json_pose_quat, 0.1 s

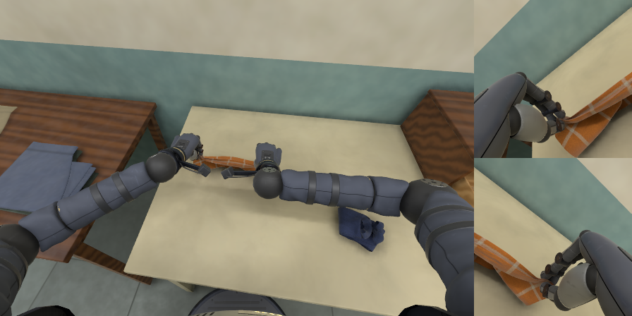R 546 -79 66, 35 -4 -93, 93 -12 36, 0, tips 15 29 124, 23 44 123, 6 44 124, -10 42 57, -22 41 53. L 581 134 67, 35 -8 -93, -91 21 -36, 0, tips 15 -36 126, 24 -49 125, 7 -48 126, -10 -42 58, -22 -41 52. Base. Head 0 53. Camera 124 0 639, 61 0 -79, 0 -100 0
{"right": {"position": [0.546, -0.079, 0.066], "rotation": [0.135, 0.738, 0.650, 0.121], "gripper": 0.000, "thumb": [0.015, 0.029, 0.124], "index": [0.023, 0.044, 0.123], "middle": [0.006, 0.044, 0.124], "ring": [-0.010, 0.042, 0.057], "little": [-0.022, 0.041, 0.053]}, "left": {"position": [0.581, 0.134, 0.067], "rotation": [0.114, -0.614, 0.768, -0.142], "gripper": 0.000, "thumb": [0.015, -0.036, 0.126], "index": [0.024, -0.049, 0.125], "middle": [0.007, -0.048, 0.126], "ring": [-0.010, -0.042, 0.058], "little": [-0.022, -0.041, 0.052]}, "base": [0.000, 0.000, 0.000], "head": [-0.002, 0.919]}

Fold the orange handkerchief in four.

{"right": {"position": [0.510, -0.073, 0.035], "rotation": [0.155, 0.734, 0.647, 0.138], "thumb": [0.015, 0.033, 0.123], "index": [0.022, 0.043, 0.123], "middle": [0.006, 0.043, 0.124], "little": [-0.021, 0.041, 0.053]}, "left": {"position": [0.545, 0.140, 0.036], "rotation": [0.130, -0.608, 0.767, -0.162], "thumb": [0.016, -0.049, 0.122], "index": [0.022, -0.045, 0.124], "middle": [0.006, -0.043, 0.124], "ring": [-0.010, -0.041, 0.058], "little": [-0.021, -0.041, 0.052]}}
